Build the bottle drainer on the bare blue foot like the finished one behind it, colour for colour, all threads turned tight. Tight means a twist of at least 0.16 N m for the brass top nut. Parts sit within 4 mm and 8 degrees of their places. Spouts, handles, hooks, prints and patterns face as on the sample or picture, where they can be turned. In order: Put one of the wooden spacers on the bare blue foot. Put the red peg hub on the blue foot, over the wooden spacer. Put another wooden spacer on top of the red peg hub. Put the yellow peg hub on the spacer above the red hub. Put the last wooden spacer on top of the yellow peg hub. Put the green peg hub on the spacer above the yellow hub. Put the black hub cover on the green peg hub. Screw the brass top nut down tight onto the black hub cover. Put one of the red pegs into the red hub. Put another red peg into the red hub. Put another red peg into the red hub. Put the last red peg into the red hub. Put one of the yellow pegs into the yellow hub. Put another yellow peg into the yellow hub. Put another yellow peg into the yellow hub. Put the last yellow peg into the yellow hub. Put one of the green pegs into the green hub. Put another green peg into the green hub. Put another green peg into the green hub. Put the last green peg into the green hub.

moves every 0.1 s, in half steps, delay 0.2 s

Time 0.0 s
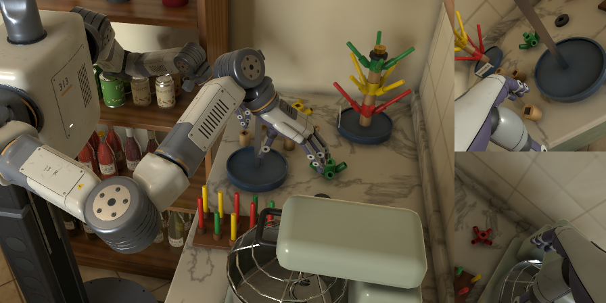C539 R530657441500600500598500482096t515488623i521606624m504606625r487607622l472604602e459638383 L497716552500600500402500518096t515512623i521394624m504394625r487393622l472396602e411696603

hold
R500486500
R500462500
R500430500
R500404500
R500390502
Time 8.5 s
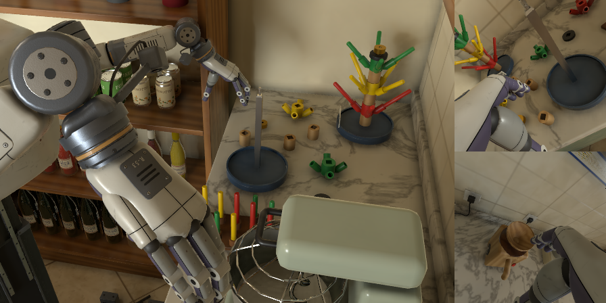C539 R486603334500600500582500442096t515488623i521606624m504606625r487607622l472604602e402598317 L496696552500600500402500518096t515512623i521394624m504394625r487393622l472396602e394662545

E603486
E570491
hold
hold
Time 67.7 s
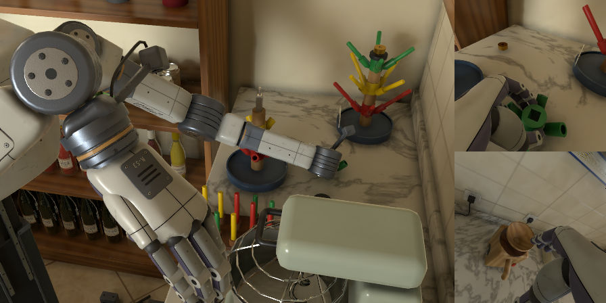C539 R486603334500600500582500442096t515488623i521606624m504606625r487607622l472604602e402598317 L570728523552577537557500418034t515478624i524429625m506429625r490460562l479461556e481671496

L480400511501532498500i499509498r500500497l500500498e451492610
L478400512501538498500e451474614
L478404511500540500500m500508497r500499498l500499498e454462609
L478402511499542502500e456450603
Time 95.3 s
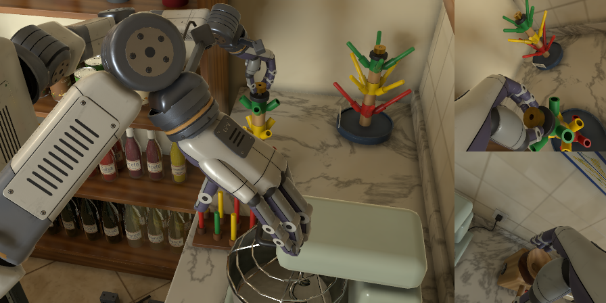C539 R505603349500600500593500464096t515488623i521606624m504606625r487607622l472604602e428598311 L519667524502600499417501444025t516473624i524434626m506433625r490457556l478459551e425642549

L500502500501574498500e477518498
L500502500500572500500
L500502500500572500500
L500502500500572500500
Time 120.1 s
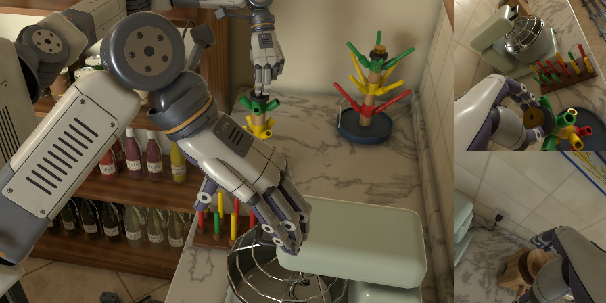C539 R505603349500600500593500464096t515488623i521606624m504606625r487607622l472604602e428598311 L519668524500600500486500599027t514475624i524433625m507433625r490457556l478458551e439616549

L500500500500438500500t500504500i500496500m500496500
L500500500500408500500i500496500
L497498500500400500500
L497498500501406498500t501500500i500498500r500501502l500501502e444420501
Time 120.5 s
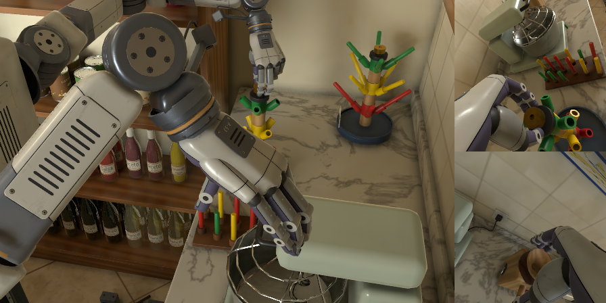C539 R506603349500600500593500464096t515488623i521606624m504606625r487607622l472604602e428598311 L519668524499600500457499591033t514478624i524430625m507430625r490457556l478458551e430608551

L500500500501416498500r500501504l501502503
L501500498500428497500r500502507l501502506
L501500498498438499500t500499500l500500504
L500500500498444499500i500501500r500500504l500500503
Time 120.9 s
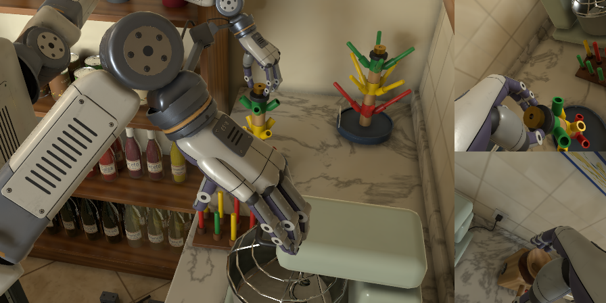C539 R505603349500600500593500464096t515488623i521606624m504606625r487607622l472604602e428598312 L519668524499600501412499548035t515479624i524428625m507429625r490458559l478460553e422593550

L500500500500450500500m500499500r500500502l500500502e527414457
L500498500500452500500r500500502
L500500497499454502500
L501502496497450500500r500500502l501500501e525462466
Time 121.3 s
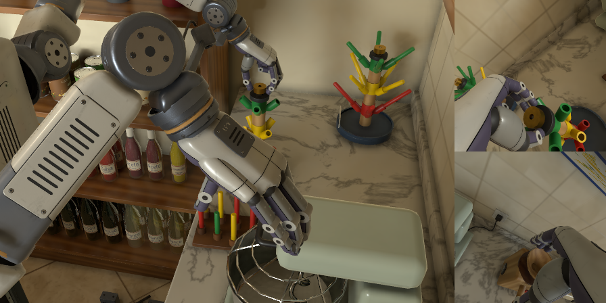C539 R505603349500600500593500464096t515488623i521606624m504606625r487607622l472604602e428597311 L519668524500600501401500512035t515478624i524429625m507429625r490459564l478460558e427576542

L501502498498440499500r500501501e507508500
L502500501498428499500
L502498504500410500500l500501501
L502500504500398500500
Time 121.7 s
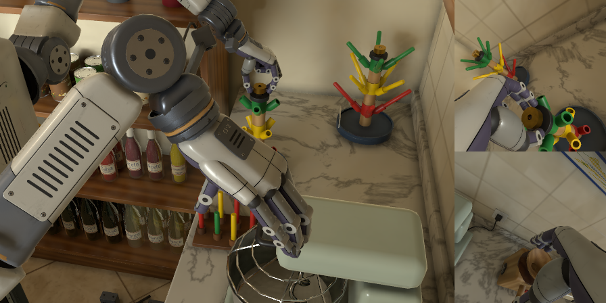C539 R505603348500600500593500464096t515488623i521606624m504606625r487607622l472604602e428598311 L519668523499600500404499474035t515478624i524429625m507428625r490460566l479460559e430574540

L501500498500392500500e567534490
L501500498500390500500e578526476
L500502500502388501500e585514459
L499504502500388503500
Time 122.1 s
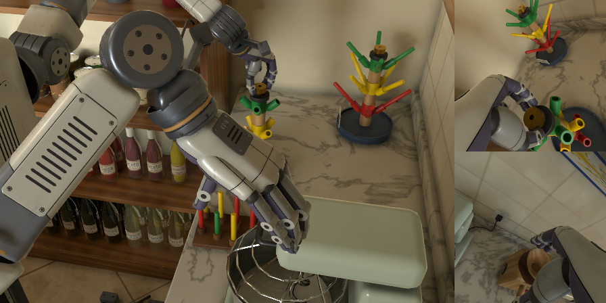C539 R505603349500600500593500464096t515488623i521606624m504606625r487607622l472604602e428597311 L519667524500600499444500417035t515478624i524429625m507428625r490460566l478461560e442580538

L500500500499390502500e580500439
L498500499500390500500e572494434
L498500499500392500500
L501500498500390500500
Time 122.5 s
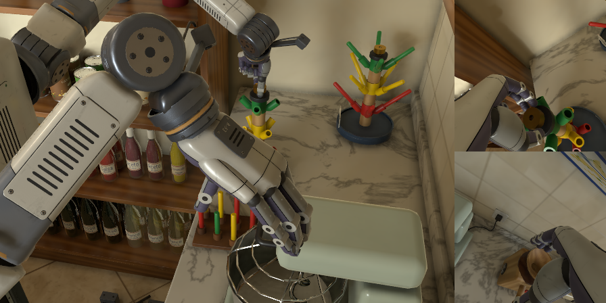C539 R505603349500600500593500464096t515488623i521606624m504606625r487607622l472604602e428598312 L519668524500600500518500402035t515478624i524429625m507428625r490460566l478461560e458581527

L502500501499390502500e547522460
L502500501499408502500e540512460
L500500500500448500500
hold
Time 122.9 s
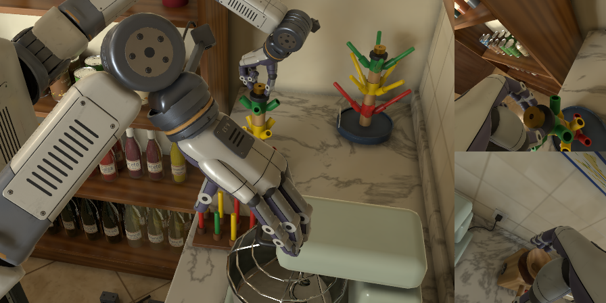C539 R505603349500600500593500464096t515488623i521606624m504606625r487607622l472604602e428598311 L519668524500600500582500443035t515478624i524429625m507428625r490460566l478461560e468584518

hold
hold
Lt500495500i500505500m500504500
L502500501498502499500
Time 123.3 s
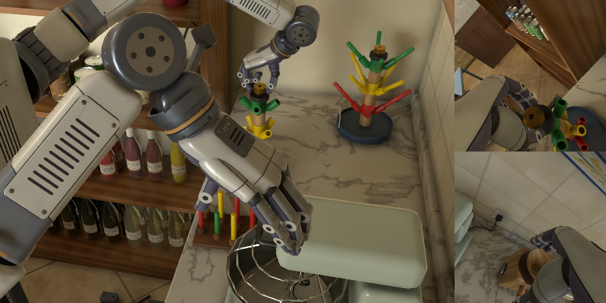C539 R505603349500600500593500464096t515488623i521606624m504606625r487607622l472604602e428598311 L519668524500600500589500455035t515478624i524429625m507428625r490460566l478461560e469585517

L502500501500508500500t500495500m500504500
L499500502500522500500t501496499i499502499m500501500
L499500502500556500500t502487496i499507498m499504498r500499498l501499498
L499500502500590500500t502479494i498511497m499508497r500500497
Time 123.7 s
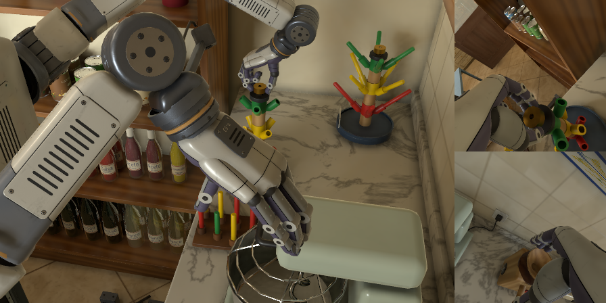C539 R505603349500600500593500464096t515488623i521606624m504606625r487607622l472604602e428598311 L519668524500600500588500452028t515475625i524432626m507432625r490460566l478461560e468584517

L500500500500610500500t500486496i499507498m500504498r500500497l501499497
L499500502500614500500t500486496i499508498m500505498r500500497e445466537
L499500502500616500500t500484496r500500497l500500498
L499500502500614500500t501482495i499509498m500506498r500500497l500500498
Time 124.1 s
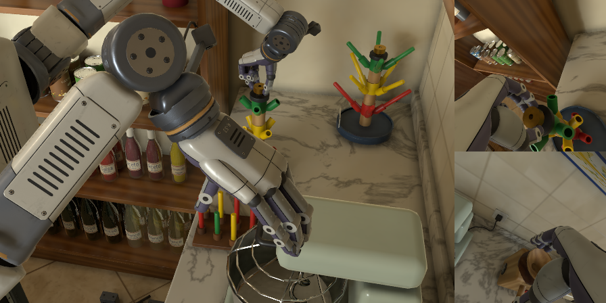C539 R505603348500600500593500464096t515488623i521606624m504606625r487607622l472604602e428598311 L519668524500600500542500409026t515473624i524433625m506433624r490460563l479460557e460578523

L499500502501612498500t501481494i499510497m500507498r500500497l500500498e420494558
L500500503501612498500t501480494i499511497m500508498r500499497l500499498
L502498501500612500500m500507498r500499497l500499498e417492545
L502500501500610500500t500481495l500499498e425484531
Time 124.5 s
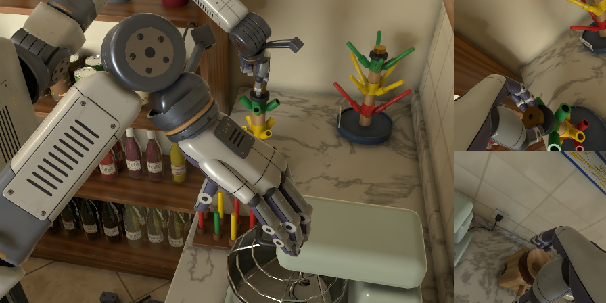C539 R505603349500600500593500464096t515488623i521606624m504606625r487607622l472604602e428598312 L519668524500600500463500407025t515473624i524433625m506433624r490460559l479460554e444576534

L502500501500602500500t500482495i498510498r500499498l500499498
L500500500500592500500t500483495i498509498m500506498l500499498e459478502
L500500500500574500500t500485496m500505498r500499499
L500500500498560499500t500486497i499508498r499498499
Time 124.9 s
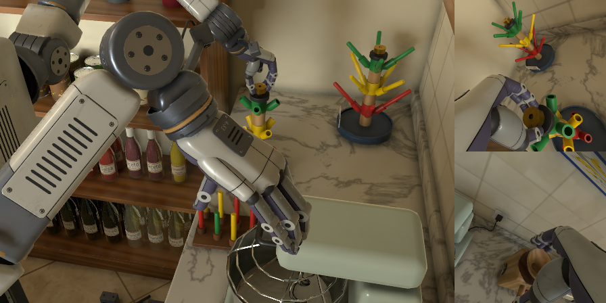C539 R505603349500600500593500464096t515488623i521606624m504606625r487607622l472604602e428598311 L519668524499600500409499458025t515473624i524433625m506433624r490459557l478458552e432572538

L502500501498546499500t500487497m500505499
L502498501501536498500t500492498i499506498m500503499
L502500501501534498500i499505499
L502500501500534500500t500492498m500502499
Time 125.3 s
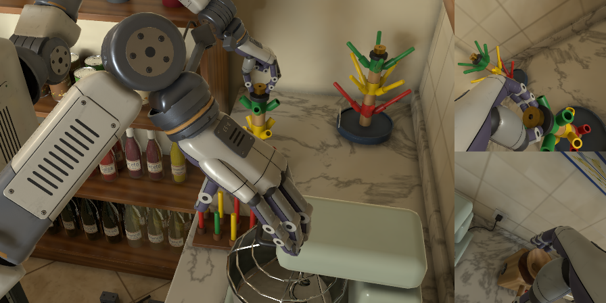C539 R505603349500600500593500464096t515488623i521606624m504606625r487607622l472604602e428598312 L519668524499600500400499496026t514474624i524433625m506433625r490457556l478458551e430571538

L502500501500538500500
L502500501500542500500t500489497i499506498m500503499
L500500500502548501500
L500500500502554501500t500490498
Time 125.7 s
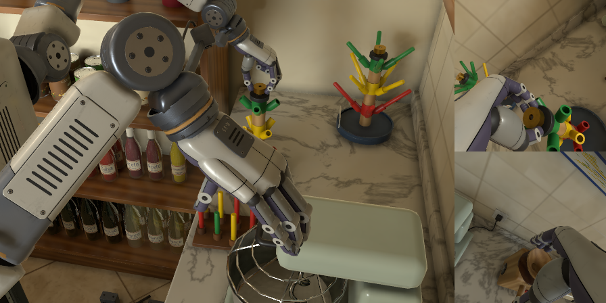C539 R505603349500600500593500464096t515488623i521606624m504606625r487607622l472604602e428598312 L519668524500600500402500521026t514474624i524433625m506433624r489457556l478458551e424585547

L501500498501560498500t500489497m500504499
L501500498501568498500t500488497i499507498
L500500500500578500500t501486497i499508499m500504499
L500500500500588500500t501484496i499508498m500505498
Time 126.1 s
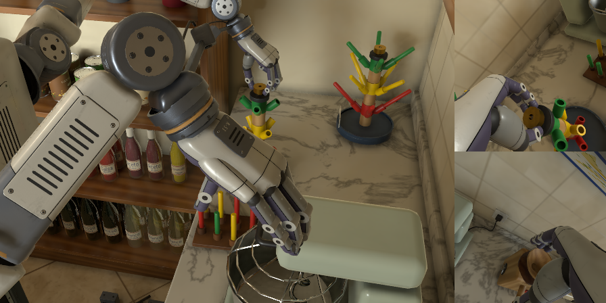C539 R505603349500600500593500464096t515488623i521606624m504606625r487607622l472604602e428598312 L519668524500600500417500556026t514474624i524433625m506433624r489457556l478458551e424599552

L501500498500596500500t501483496i499510498m500506498
L501500498500596500500
L501500498502564501500t501485496i499508498m500505498
Lt501486496i499507498m500504499
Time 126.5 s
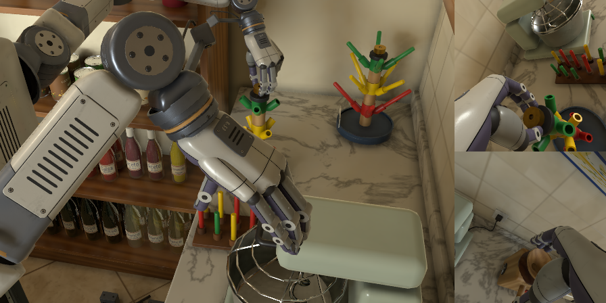C539 R505603349500600500593500464096t515488623i521606624m504606625r487607622l472604602e428598312 L519668524500600500466500594025t514474624i524433625m506433624r489457556l478458551e436613550

Lt500488497i499506498m500503499
Lt500489497m500502499
Lt500492498i499504499m500502499
L500500500500494500500t500497500i500501500m500501500
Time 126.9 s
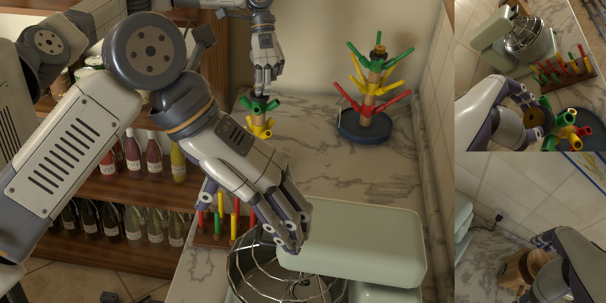C539 R505603349500600500593500464096t515488623i521606624m504606625r487607622l472604602e428598312 L519668524500600500486500599026t514474624i524433625m506433625r489457556l478458551e439616548

L500500500500482500500t500501500i500499500m500499500
L500500500501446498500t500503500i500497500m500497500
L500500500502410501500i500496500m500496500
L497498500500396500500i500497500m500498500
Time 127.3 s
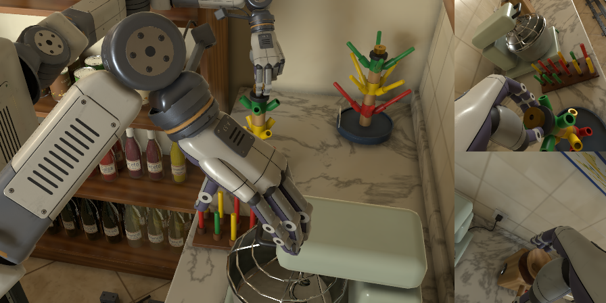C539 R505603349500600500593500464096t515488623i521606624m504606625r487607622l472604602e428598312 L519668524500600500476500597029t514476624i524433625m506433625r489457556l478458551e435612550

L497498500500398500500
L497500500501410498500i500499500m500499500r500501502l500501501e462416491
L500500500500422497500t501500500r500502506l501502505
L503500500500434497500r500501504l500501503
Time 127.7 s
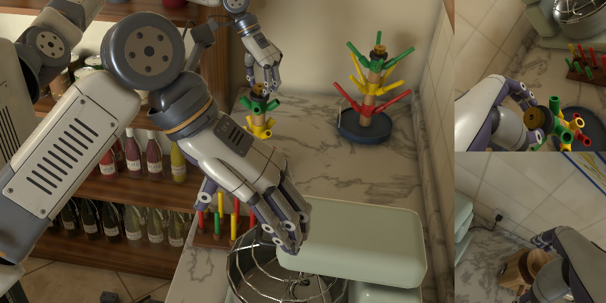C539 R505603349500600500593500464096t515488623i521606624m504606625r487607622l472604602e428598312 L519668524499600501419499559033t514478624i524429625m506430625r489457556l478458551e423596551

L503500500498442499500m500499501r501503504l501502505
L501500498500448500500r501502504l501501504e535404446
L500500500500454500500e548398428
L500500497500458500500r500500502e549414427
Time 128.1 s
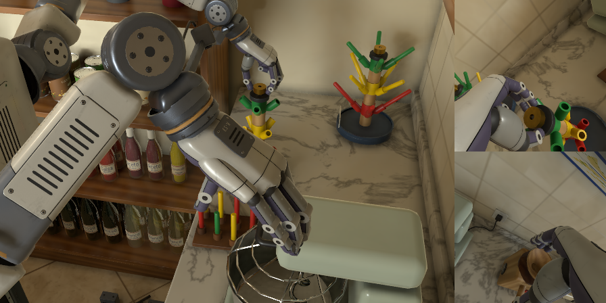C539 R505603349500600500593500464096t515488623i521606624m504606625r487607622l472604602e428598311 L519668524500600500402500518034t515478624i524429625m506428625r490460561l478460556e426578543

L498502496497454500500r500500502l500500502e528458459
L500502497497442500500e505506504
L500500503498426499500
L501498506501406498500r499499501e526532512
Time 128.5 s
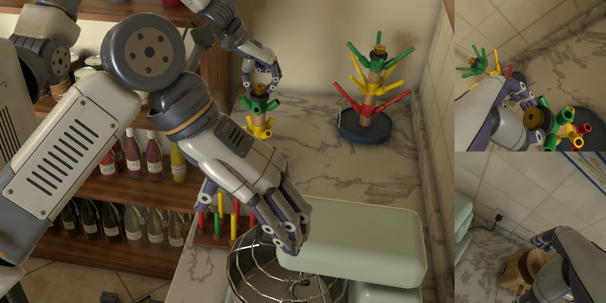C539 R505603348500600500593500464096t515488623i521606624m504606625r487607622l472604602e428598311 L519668523499600500401499486035t515478624i524429625m506428626r491461565l479461559e432569535

L502498504500398500500
L501500498500428500500
hold
hold
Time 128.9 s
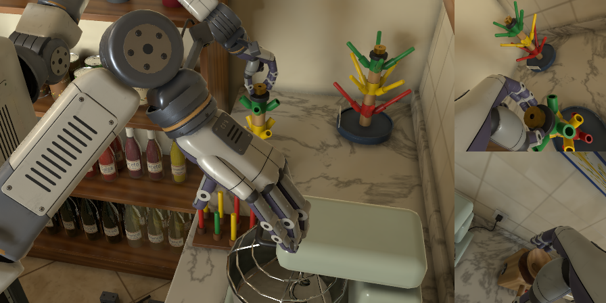C539 R505603349500600500593500464096t515488623i521606624m504606625r487607622l472604602e428597311 L519668524500600499428500430035t515478624i524429625m506428626r490460566l479461560e438574536

hold
L498500503500500500500
hold
Lt500495500i500505500m500506500
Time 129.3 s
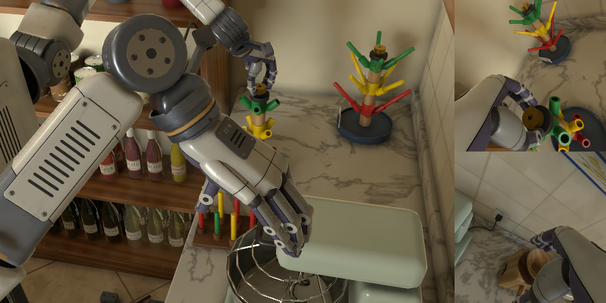C539 R505603349500600500593500464096t515488623i521606624m504606625r487607622l472604602e428598311 L519668524500600500432500426035t515478624i524429625m506428626r490460566l478461560e439574536

hold
L500500500500504500500
L500500500500512500500t501494498i499502499m500502498r500500499l500500499
L500500500500536500500t502486496i499505498m500506497r500500497l501500497e480490503
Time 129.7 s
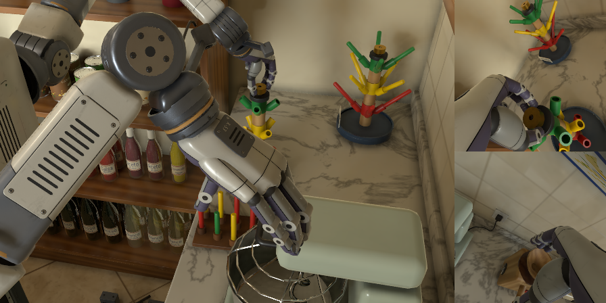C539 R506603349500600500593500464096t515488623i521606624m504606625r487607622l472604602e428598311 L519668524500600500432500426028t515475624i524432626m506432626r490460566l478461560e439574536

L500500500500570500500t501482495i499508498m500508497
L500498500500586500500r500500497
L500500500500582500500t500485496r500500497l501500497e475476494
L500500500500568500500t500483496i499509498m500508497
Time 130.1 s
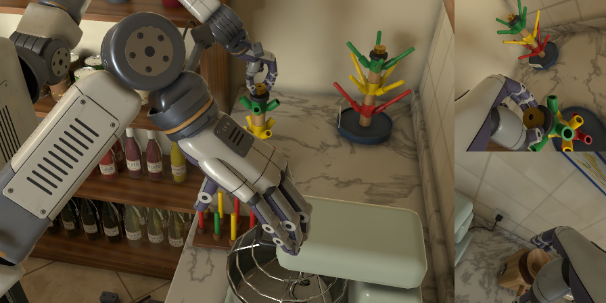C539 R505603349500600500593500464096t515488623i521606624m504606625r487607622l472604602e428598311 L519668524499600500412500453026t516474624i524432625m506433625r490460563l479461557e433572538

L501500498500552500500t500483495m500509497r500500497
L501498498500538500500t500481494i498511497m500510496r500499497l500500498
L502498501500530500500t500488497i499506498m500507498l500500498
L500498503498532499500t501489498i499506499m500506499r500499497l500499498
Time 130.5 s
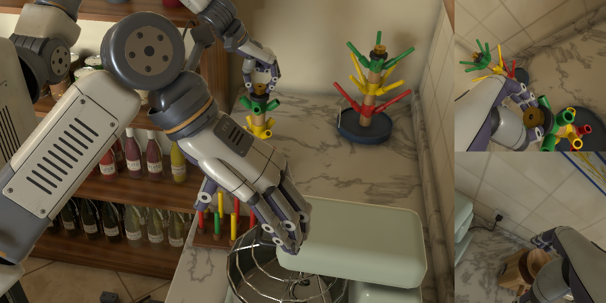C539 R505603349500600500593500464096t515488623i521606624m504606625r487607622l472604602e428598311 L519668524499600500400499495026t515473624i524433625m506433625r490460560l479461555e432568535

L499498502500536500500t501488497i499505499m500505498r500499498l500499498
L500500500501542498500t500486497i499506499m500506498
L500500500501546498500t499491498i499505499m500504498r500499499l500499499
L500500500500552500500r500499499
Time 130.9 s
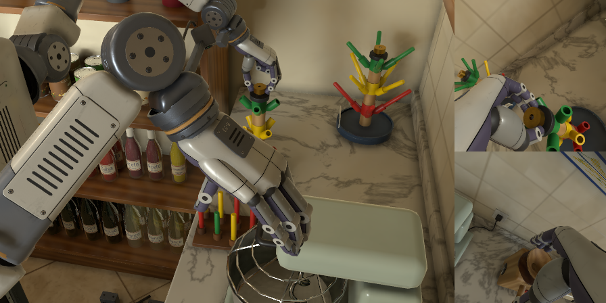C539 R505603349500600500593500464096t515488623i521606624m504606625r487607622l472604602e428598311 L519668524499600500402500518026t516474624i524432625m507433625r490459557l478460552e424583546

L500500500502558501500t499490498l500499499
L500500500502566501500t498492498i499504499r499498499
L500500500500574500500
L500500500500586500500t499493498m500504499r500499500
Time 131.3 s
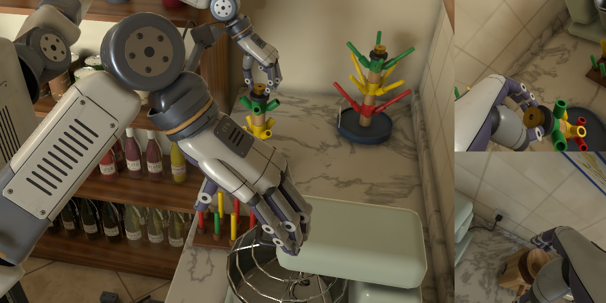C539 R505603349500600500593500464096t515488623i521606624m504606625r487607622l472604602e428598311 L519668524500600500415500553027t516474624i524432626m507432625r490458556l478458551e424598551

L500500500501596498500t499492498i500505499
L501500498501604498500t500489497i500506498m500506498
L500500500500604500500t500486497i499507498m499507498
L500500500502606501500
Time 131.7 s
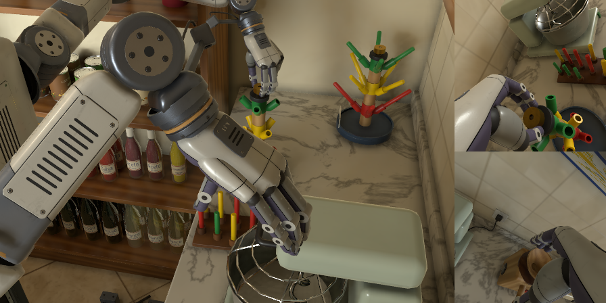C539 R505603349500600500593500464096t515488623i521606624m504606625r487607622l472604602e428598311 L519668524500600500462500592027t515474624i524432625m507432625r490457556l478458551e435612550

L500500500503610500500
L501500498502596501500m500506498
L501500498502568501500e559520457
L501500498503546502500t499489497i499506499m501505498e536484475
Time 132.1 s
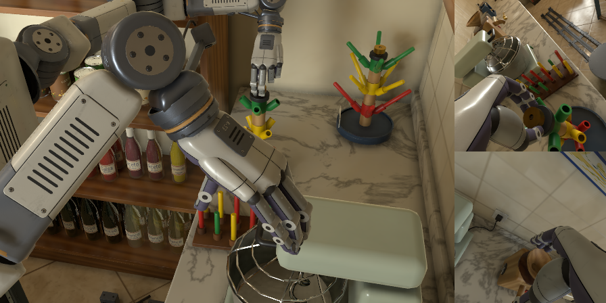C539 R505603349500600500593500464096t515488623i521606624m504606625r487607622l472604602e428598311 L519668524501600499536500593026t515474624i524433625m506433625r490457556l478458551e454627540

L498500499503536500500m500504499e521466488
L500500500503534500500i500505499m500503499e518462489
Re500498500 L500502500503534500500t498490498e517458487
L501500498502536501500t498492498i500504499m500503499e520458487
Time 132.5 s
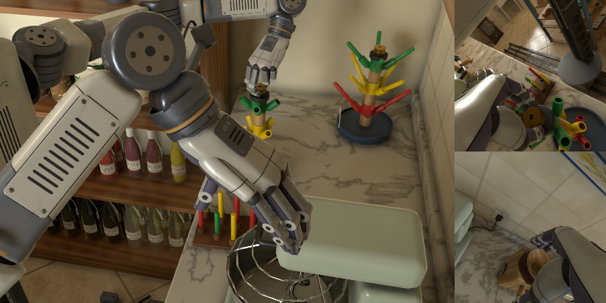C539 R505603349500600500593500464096t515488623i521606624m504606625r487607622l472604602e428597311 L519668524501600499564500577026t516474624i524433625m506434625r490457556l478458551e459622536

Re498500499 L500500500500542500500t498491498i499504499e520456483
L500502500500546500500e521458478
L500500500503548500500e518458479
L500500500503548500500t499491498e517464480
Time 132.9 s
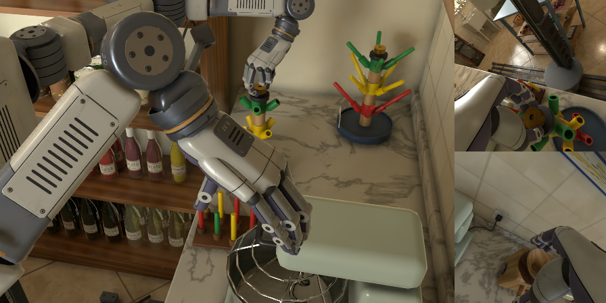C539 R505603349500600500593500464096t515488623i521606624m504606625r487607622l472604602e428597311 L519668524500600499583500556026t515474624i524432625m506433625r490457556l478458551e463613532

L500500500500534500500
hold
hold
Lt499494499i499504499m501502499
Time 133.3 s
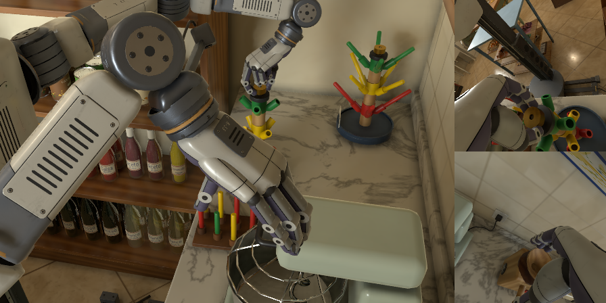C539 R505603349500600500593500464096t515488623i521606624m504606625r487607622l472604602e428597311 L519668524500600499595500531026t515474624i524432625m506433625r490457556l478458551e465609530

Lt500495499i500503499l500500501
L500500500502494501500t500498500i500501500m500501500
L500500500502484501500t500501500i500499500m499499500l500500499
L500500500500452500500t500503500i500497500m499497500l500500499
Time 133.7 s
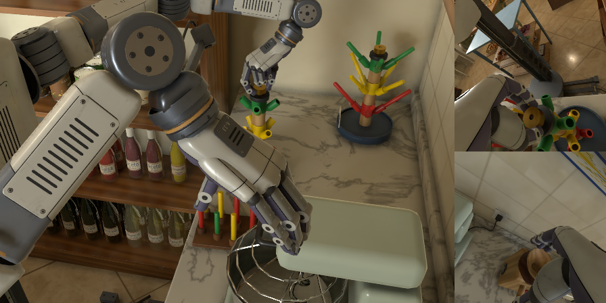C539 R505603349500600500593500464096t515488623i521606624m504606625r487607622l472604602e428597311 L519668524500600500595500532027t514474624i524432625m507433625r490457556l478458551e466609530

L499502502500416500500t500503500i500496500m500496500
L498502503500394500500i500497500m500497500e446508547
L498500503500388500500i500499500
L499498502498388499500r500501502l501501503
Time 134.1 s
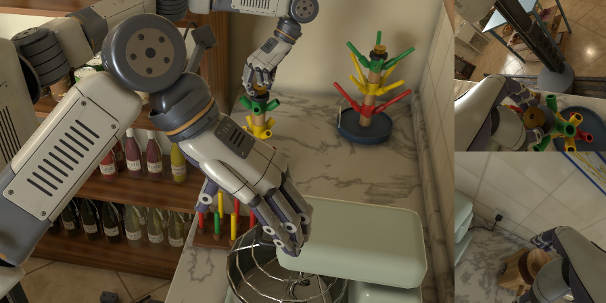C539 R505603348500600500593500464096t515488623i521606624m504606625r487607622l472604602e428597311 L519668524500600501574500567033t514477624i524429625m506429626r490457556l478458550e460610535

L498498499498388499500t501500500r500502506
L500498497498390499500r500501504l501502506
L500500500498390499500m501500500r500502506l500501503
L500500500500394497500r500501505
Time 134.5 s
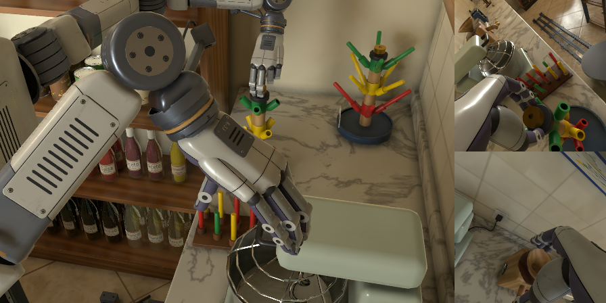C539 R505603349500600500593500464096t515488623i521606624m504606625r487607622l472604602e428597311 L519668524500600501505499600034t515478625i524428625m506429626r490458560l478459553e442616547

L500498500501400498500r500502503l500500502e414542526
L500498497501406498500r500500502
L500498497498412499500
L498500499498418499500l501500502
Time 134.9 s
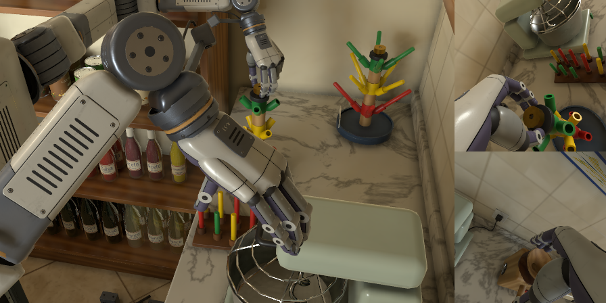C539 R505603349500600500593500464096t515488623i521606624m504606625r487607622l472604602e428597311 L519668524499600501437499578034t515478625i524428625m507429626r490460565l478460557e425624553

L500500500498422499500e469508505
L501500498500424500500
L501500498500426500500
L501500498500424500500
